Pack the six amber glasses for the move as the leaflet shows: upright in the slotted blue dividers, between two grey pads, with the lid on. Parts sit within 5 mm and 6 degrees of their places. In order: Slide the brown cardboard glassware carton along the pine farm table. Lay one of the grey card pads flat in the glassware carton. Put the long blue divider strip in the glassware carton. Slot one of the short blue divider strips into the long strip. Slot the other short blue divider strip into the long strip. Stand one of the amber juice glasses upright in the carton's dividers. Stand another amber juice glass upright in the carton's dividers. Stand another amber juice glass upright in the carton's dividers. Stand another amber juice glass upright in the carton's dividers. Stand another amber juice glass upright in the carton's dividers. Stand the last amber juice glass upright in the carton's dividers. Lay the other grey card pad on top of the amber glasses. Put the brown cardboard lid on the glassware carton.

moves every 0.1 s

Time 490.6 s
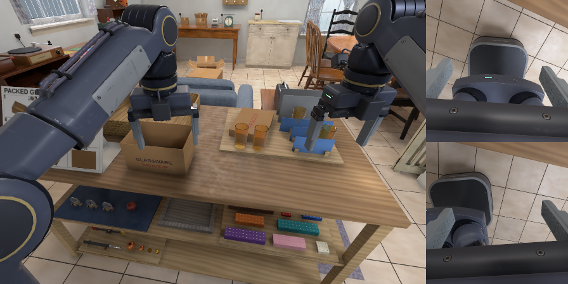C536 R569570339500600500599500514110e577543268 L478574345500600500599500514110e448545279 E492536

R499499499 L499499499
R499498499 L499498499
R499495499e500496500 L500495499e500496500
R500491499e500491500 L500491499e500491500
R500487499e500487500 L500487498e500487500
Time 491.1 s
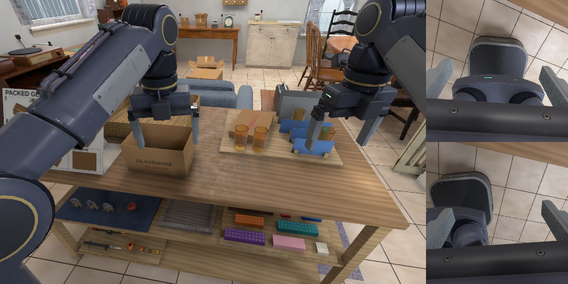C536 R569570339500600500599500514110e577543268 L478573345500600500599500514110e448546279 E492536

R499484499e500484500 L499484498e499484500
R499480499e500481500 L499480499e500481500
R500476499e499480501 L499477499e501480501
R500473499e499480503 L500474499e503481503
R499475499e499480502 L500476499e502480502
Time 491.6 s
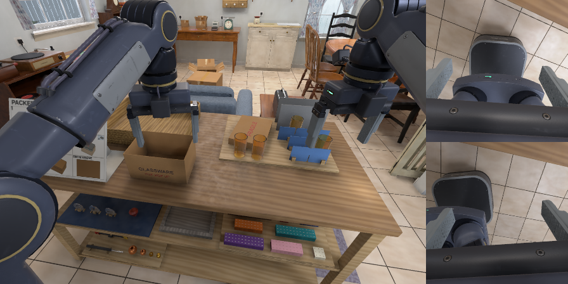C536 R569568339500600500599500514110e577544269 L478572345500600500599500514110e449547279 E492536

R499480499e500480500 L500479499e500480500
R499479498e500480500 L499479499e500480501
R500478498e500479500 L499478499e500480501
R500480499e500479500 L499480499e500479500
R499480499e500480500 L499480499e500479500
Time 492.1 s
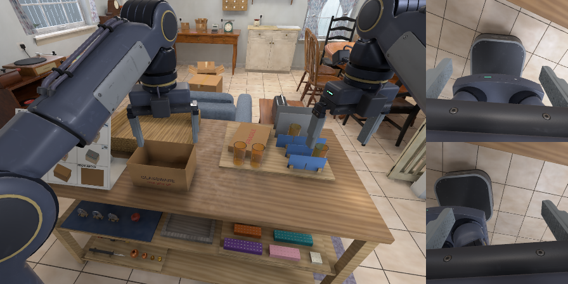C536 R569568339500600500599500514110e577544269 L478572345500600500599500514110e449547279 E492536

R499478499e500479501 L500478499e500479500
R499477499e499479501 L500478498e500479500
R499479499e500479500 L499479498e500479500
R499478498e500479500 L499478499e500480500
R500478498e500479500 L499479499e500479501
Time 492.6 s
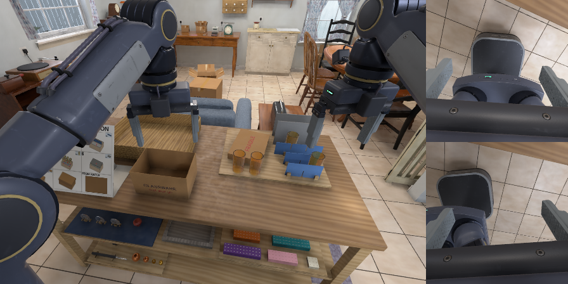C536 R569568339500600500599500514110e577544269 L478572345500600500599500514110e449547279 E492536

R500479499e500480501 L500480499e500480501
R499479499e500479500 L500479499e500480500
R499479499e500479500 L499478499e500479500
R499478499e500479500 L499478498e500479500
R500479499e500480501 L499479498e500480500
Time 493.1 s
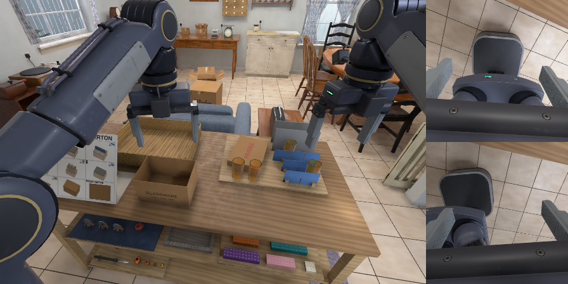C536 R569568339500600500599500514110e577544269 L478572344500600500599500514110e449547279 E492536

R500479499e499480501 L499479499e500480500
R499479498e499480500 L500479499e500480501
R499480498e500480500 L500480499e500480500
R499479499e500480500 L499480498e500479500
R499479499e500480501 L499480498e499480500
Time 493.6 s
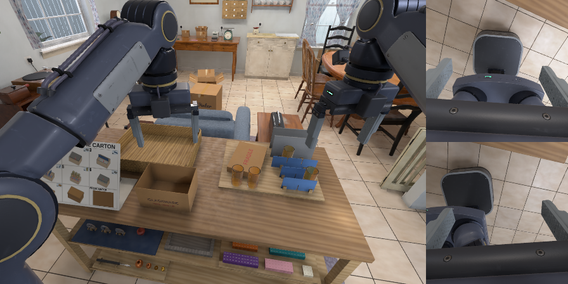C536 R569568339500600500599500514110e577544269 L478572344500600500599500514110e449547279 E492536

R499479498e500480500 L499479499e500480501
R500480498e500480500 L499479499e501480501
R499479499e500480501 L500479498e500480500
R499481499e500480500 L500482498e499479499
R500485499e501480498 L499486499e498479498
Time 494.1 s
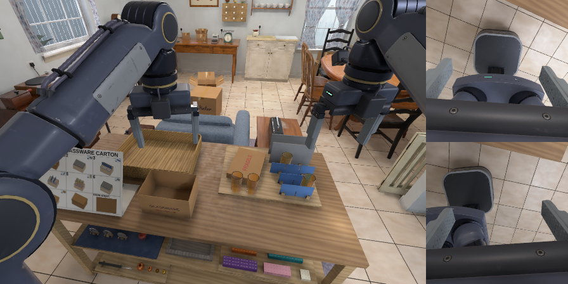C536 R569569339500600500599500514110e577544269 L478573344500600500599500514110e449547279 E492536

R499489498e500485498 L499489499e498485499
R499493498e500492499 L499493499e499492500
hold
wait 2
L499498498
hold
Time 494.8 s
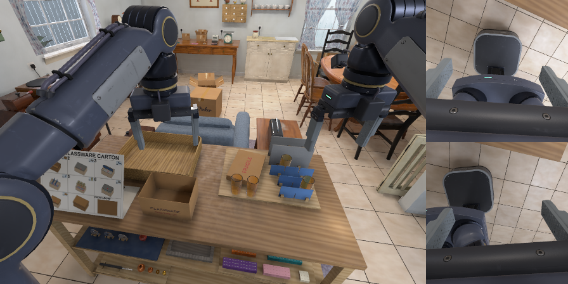C536 R569570339500600500599500514110e577543268 L478574344500600500599500514110e448545278 E492536

E496501
E477507
E446516
E413526
E390534
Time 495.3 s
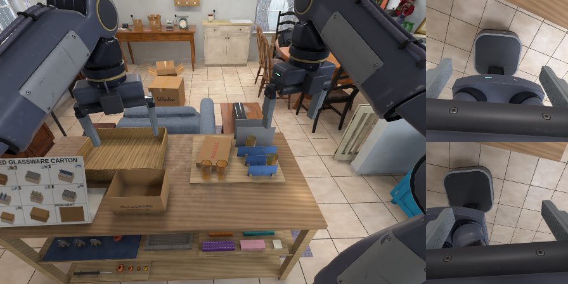C541 R539568352500600500592500538110e565541285 L450572335500600500592500538110e438544263 E478541

E384536
E395532
E423523
hold
hold
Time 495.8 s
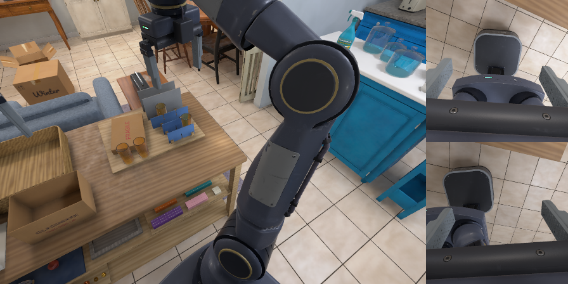C549 R482566356500600500566500575110e535538308 L409569302500600500566500575110e429541232 E452548

hold
hold
hold
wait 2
B501497498
B505489490
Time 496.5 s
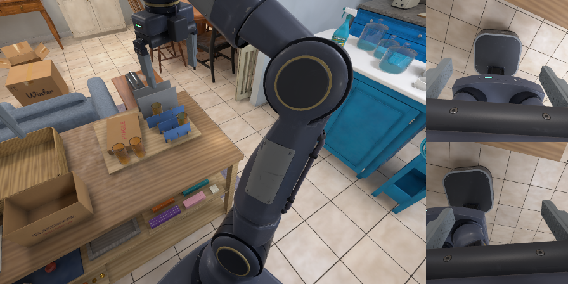C549 R481565356500600500565500576110e534538309 L408569301500600500565500576110e430541232 E451549

B511477478
B517464467
B521455459
B523449454
L502499499 B523447452
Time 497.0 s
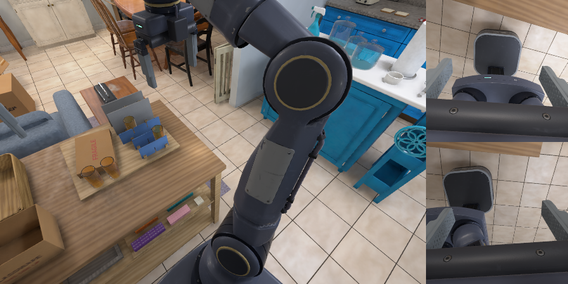C549 R481566356500600500565500576110e534538308 L408570301500600500565500576110e430541231 E451549

B522449453
B520455459
B516463466
B511475476
B506488489
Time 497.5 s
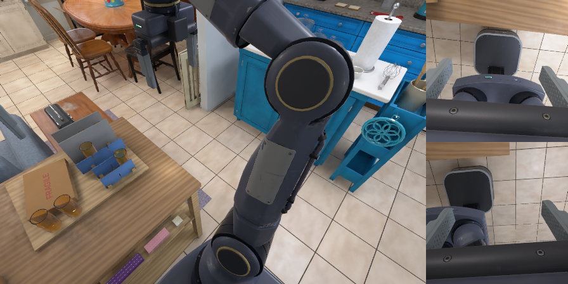C549 R481566355500600499565501576110e534538306 L408569300500600499565501576110e429541229 E451549

hold
hold
hold
hold
hold
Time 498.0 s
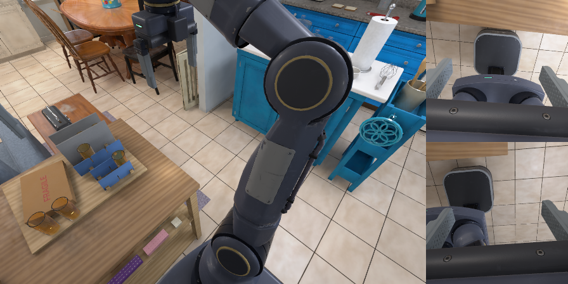C549 R481565356500600500565500576110e534538308 L408569301500600500565500576110e429541231 E451549

hold
hold
E505500
E524501
E554501
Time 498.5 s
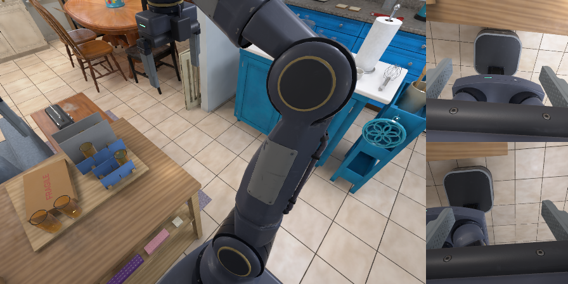C549 R484565357500600500567500574110e536538307 L410569303500600500567500574110e429541233 E453549

E588502
E616502
E635502
E639502
E631502
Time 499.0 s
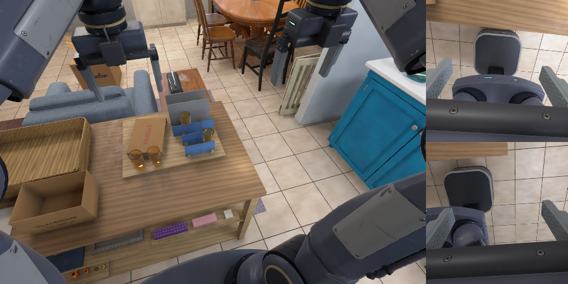C549 R559565346500600500597500522110e574538276 L468569344500600500597500522110e444541275 E487549

E611502
E579502
hold
hold
hold
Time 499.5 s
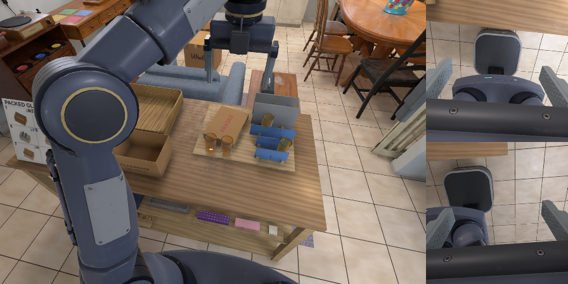C550 R601565314500600500598500481110e586538244 L517569349500600500598500481110e467541296 E511550

hold
hold
hold
hold
L493508503500500500496
L485518508500500500488
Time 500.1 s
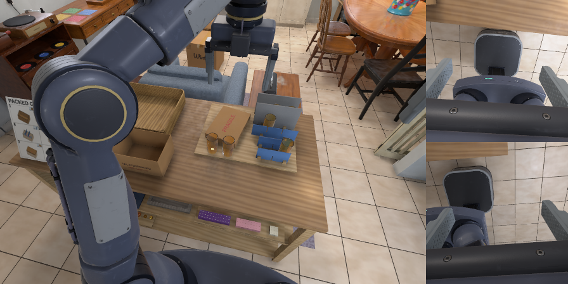C550 R602565313500600500598500480110e586538243 L516572350500600500598500480110e467540296 E512550

L476529514
L469537518500500500479
L465543521
L464544522500500500490
L464544522
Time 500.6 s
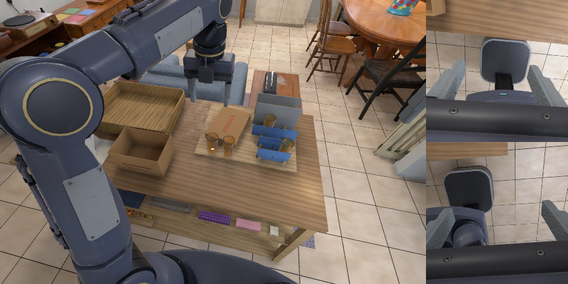C550 R602565313500600500598500480110e586538243 L499594361499600499598500480079e456540296 E512550

L463545522501500500491
L464544522
L464544522501501500491
L464545522
L463546522500500500491
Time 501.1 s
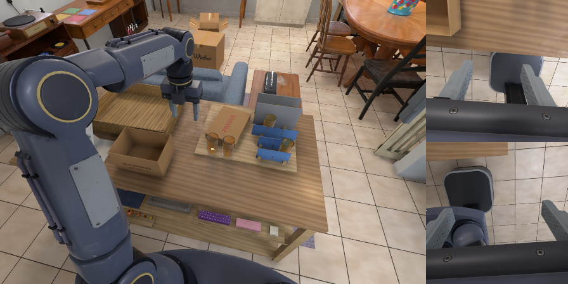C550 R602565313500600500598500480110e586538243 L479620374500600500598500479054e450543302 E512550

L464544522
L464544522501500500491
L465544522
L464545522500500500492
L465543521
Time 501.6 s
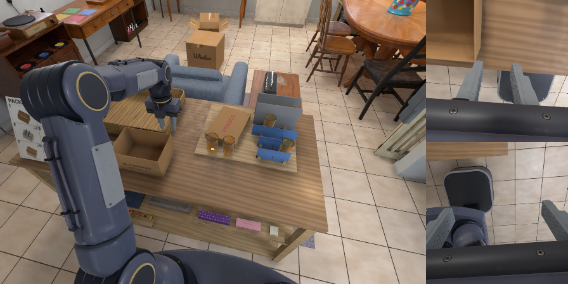C550 R602565313500600500598500480110e586538243 L459645386500600499598500479034e447552315 E512550

L469539519501500500496
L476531515
L483521510
L492509505
hold
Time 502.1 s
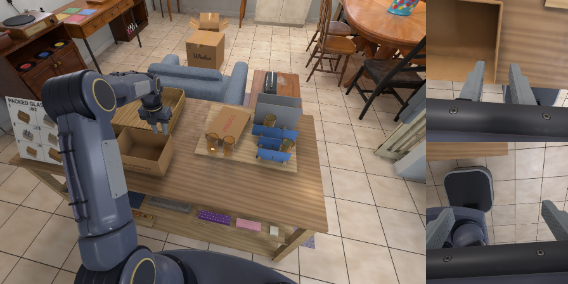C550 R602565313500600500598500480110e586538243 L449658392500600500598500479030e444561323 E512550

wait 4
L500499498
hold
hold
L500499499
hold
hold
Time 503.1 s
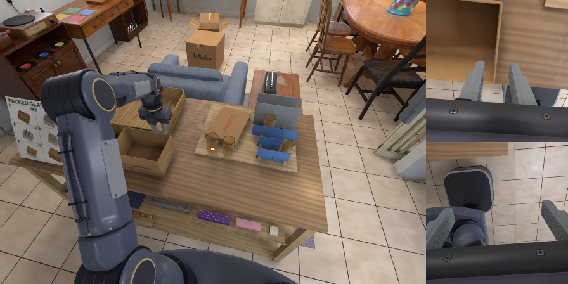C550 R602565313500600500598500480110e586538243 L449657392500600500598500479030e444561323 E512550

L500509498
L500520497
L500533496500501499500
L500540495
L500541495
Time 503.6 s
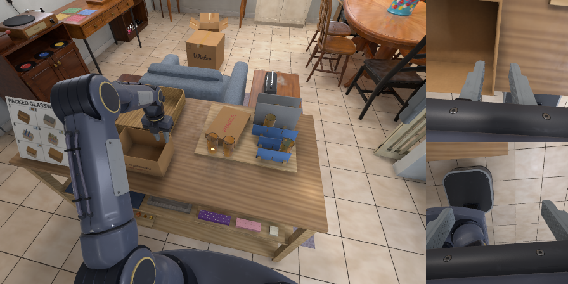C550 R602565313500600500598500480110e586538243 L449671391501600500598499478030e443566328 E512550

L500535497
L500528498
L500521499
L500511499
hold
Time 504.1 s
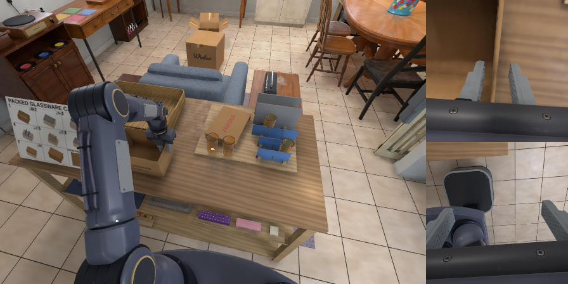C550 R602565313500600500598500480110e586538243 L450685390501600500598499478030e444573333 E512550

hold
L500499499500500500470
hold
hold
hold
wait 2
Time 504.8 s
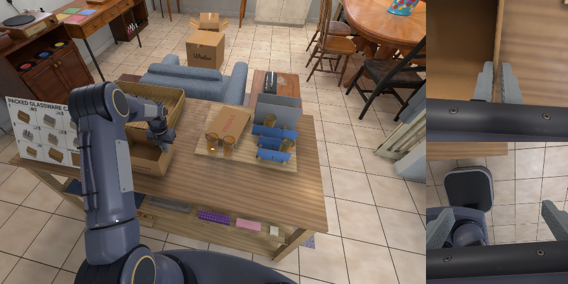C550 R602565313500600500598500480110e586538243 L450685390501600500598499479004e444573333 E512550

hold
hold
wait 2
L499499490501506500500
L499500480501513500500
L498500473500517500500
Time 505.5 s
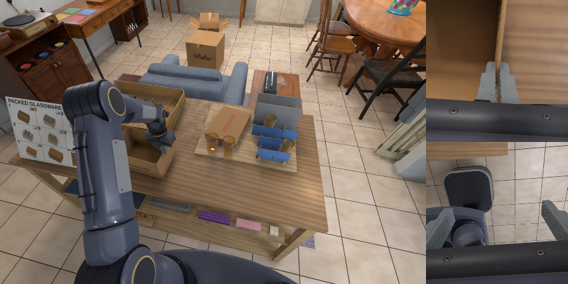C550 R602565313500600500598500480110e586538243 L449685386500600501595500469003e443571331 E512550

L498500470500519501500
L497500469500520500500
L497500470500521500500
L496501473500520500500
L495501474500520500500
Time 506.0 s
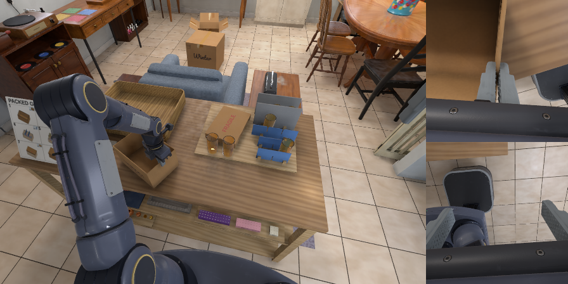C550 R602565313500600500598500480110e586538243 L448685371500600501577500436003e437564324 E512550

L495500474500520500500
L495501475500520500500
L495501478500520500500
L496500480500520500500
L496500481500520500500
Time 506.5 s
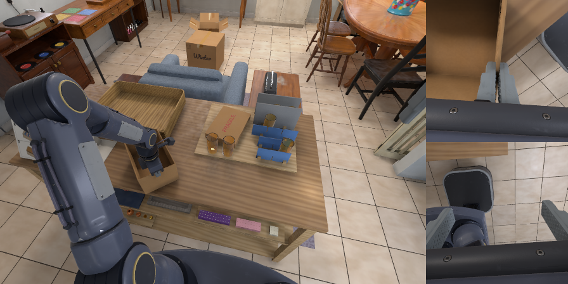C550 R602565313500600500598500480110e586538243 L446685359500600501546500411003e432560318 E512550

L496500483500520500500
L498500485500520500500
L500500486500520500500
L504500487500520500500
L509500488500520500500
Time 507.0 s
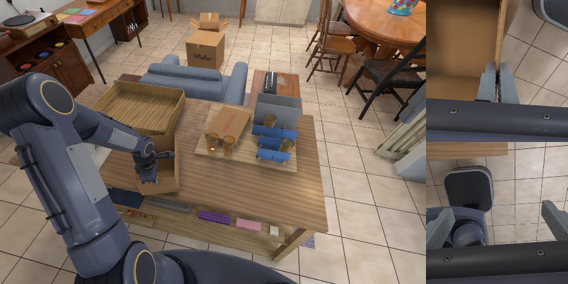C550 R602565313500600500598500480110e586538243 L446685351500600500509500400003e429558315 E512550

L517500488500520500500
L525500488500518500500
L532500489500513500500
L536500490500508500500
L537500490
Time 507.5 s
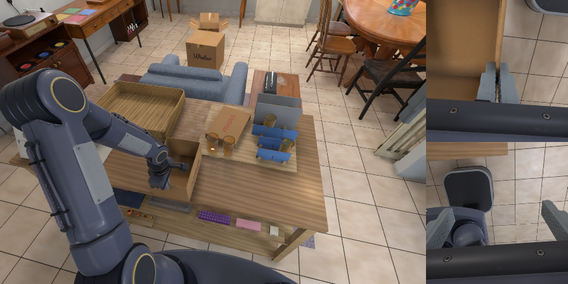C550 R602565313500600500598500480110e586538243 L460685345500600500480500402003e436557317 E512550

L537501491
L538501491
L537501491
L536501491
L536501491
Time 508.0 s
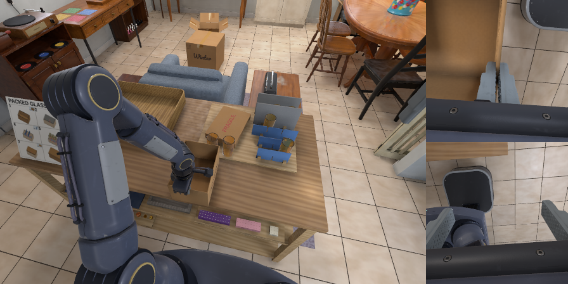C550 R602565313500600500598500480110e586538243 L480685341500600500479500402003e450557321 E512550

L538501491
L538501492
L537501492
L536501492
L537501491
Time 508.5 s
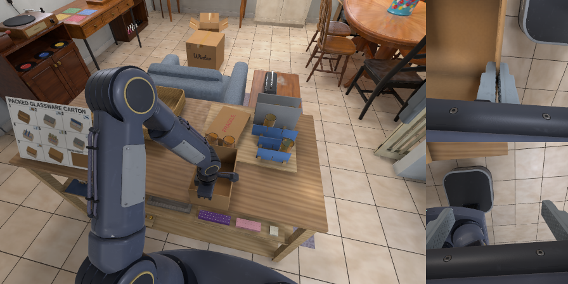C550 R602565313500600500598500480110e586538243 L501685336500600500479500402003e466558322 E512550

L537501491
L537501492
L537501492
L537501492
L537501492
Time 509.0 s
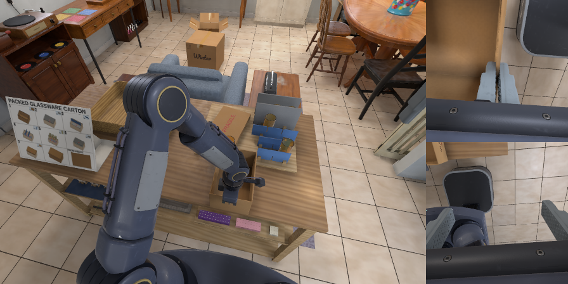C550 R602565313500600500598500480110e586538243 L521685332500600500479500402003e480561321 E512550

L533501492
L527501493501500500517
L515501496
hold
hold
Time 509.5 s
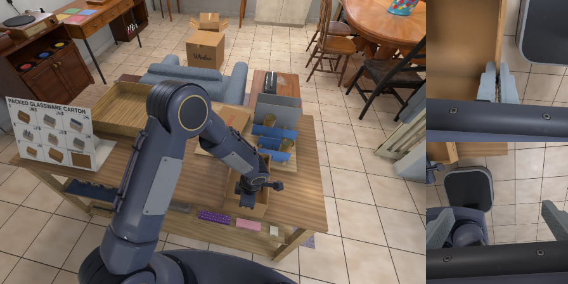C550 R602565313500600500598500480110e586538243 L533685329500600501479501402003e488563320 E512550

hold
hold
hold
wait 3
L498500500
hold
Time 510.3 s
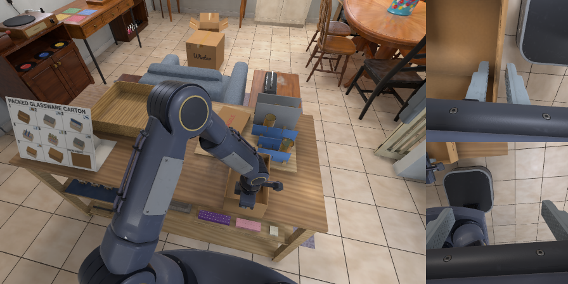C550 R602565313500600500598500480110e586538243 L532686330500600501479501402020e488563320 E512550

hold
L499499500
hold
L499497499
L499487499
L498473500
L495460500
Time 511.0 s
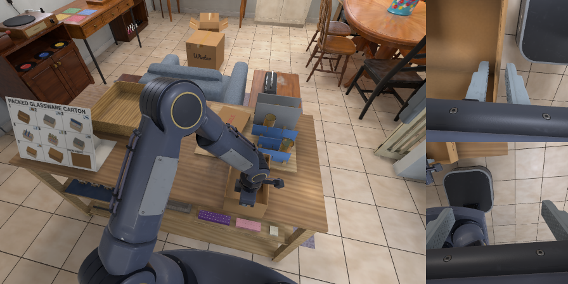C550 R602565313500600500598500480110e586538243 L532679330500600501479501402020e484560318 E512550

L492451500
L484445503
L478446504
L480455503
L486468502
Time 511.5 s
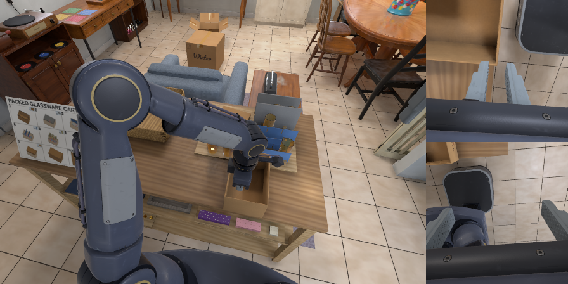C550 R602565313500600500598500480110e586538243 L525652331500600501480501402020e465547308 E512550

L492484501
hold
hold
hold
L499499499
hold
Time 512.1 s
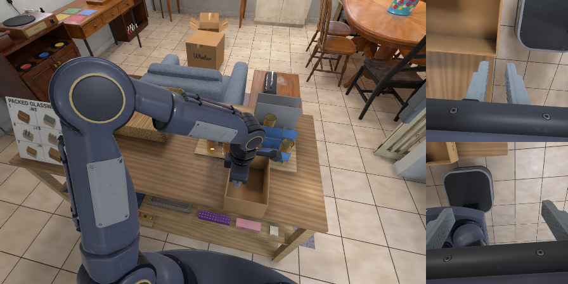C550 R602565313500600500598500480110e586538243 L523648332500600501480501402020e463545306 E512550

B500498500
B501494500
B501488499
B502481499
B503475500
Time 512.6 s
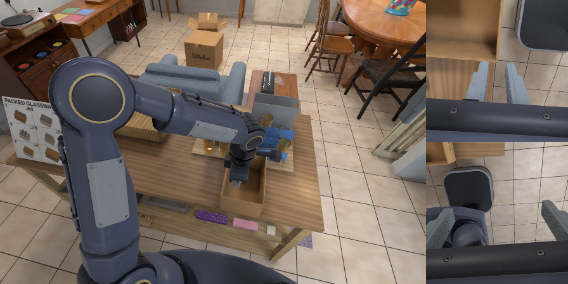C550 R602565313500600500598500480110e587538243 L523648332500600501479501402020e463545306 E512550

B503469499
B504463499
B505458499
B505453499
B505448498
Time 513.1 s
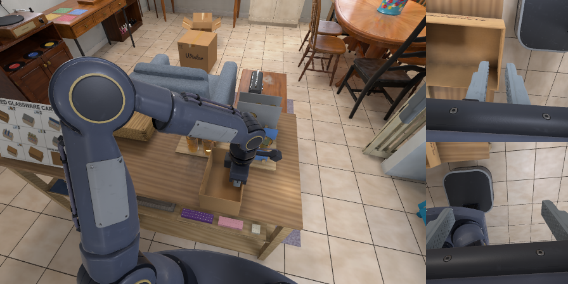C550 R602565313500600500598500480110e586538243 L523648332500600501479501402020e463545306 E512550

B505443498
B506439499
B507436499
B507433498
B507431498
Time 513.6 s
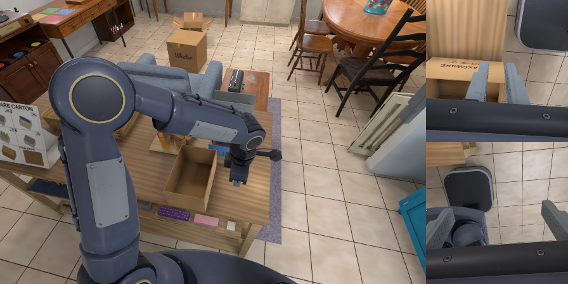C550 R602565313500600500598500480110e586538243 L523648332500600501479501402020e463545306 E512550

B507429498
B507429498
B508427498
B507430498
B507431498
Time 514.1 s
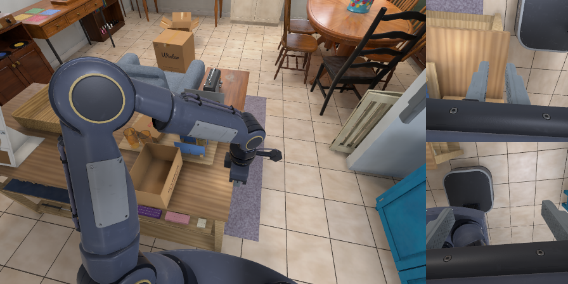C550 R602565313500600500598500480110e586538243 L522648332500600501479501402020e462545306 E512550

B507432498
B507434498
B507434498
B506440498
B506443499
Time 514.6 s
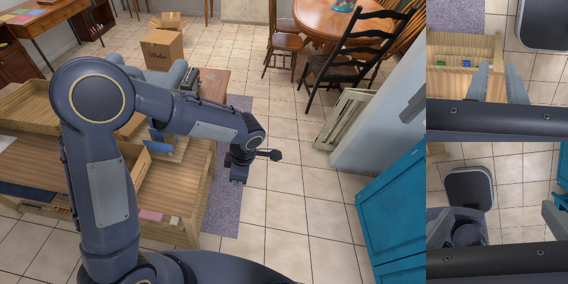C550 R601565313500600500598500480110e585538243 L522648332500600501480501402020e462545306 E512550

B506447499
B505452499
B504457499
B504460499
B503468499
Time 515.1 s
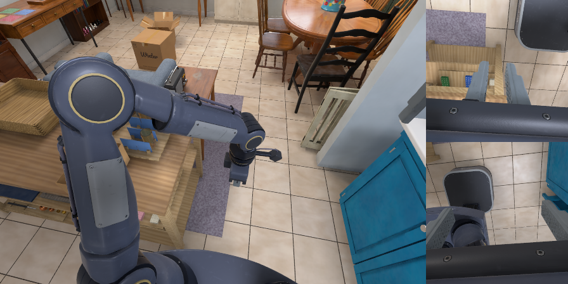C550 R601565313500600500598500480110e585538243 L522648332500600501480501402020e462545307 E512550

B503473499
B502479499
B501486500
B501492500
B502498500
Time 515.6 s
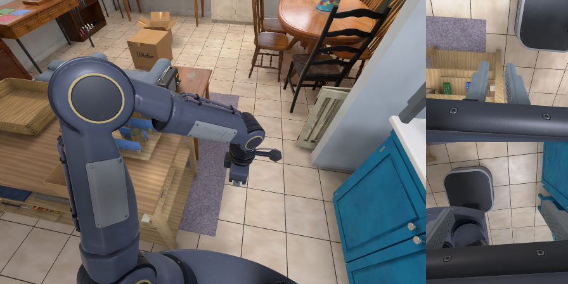C550 R601565313500600500598500480110e586538243 L522648332500600501480501402020e462545307 E512550

B507501500
B516501500
B526501500
B534501500
B542501500
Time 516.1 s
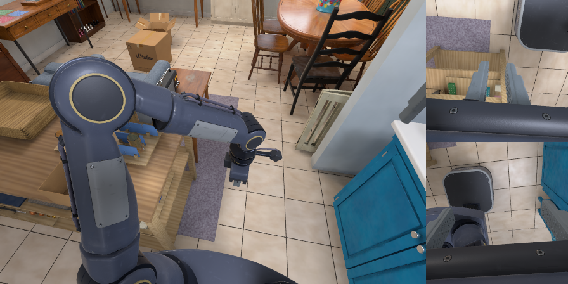C550 R602565313500600500598500480110e586538244 L523648332500600501479501402020e463545307 E512550

B549502500
B555502501
B561502501
B563502500
B567503500
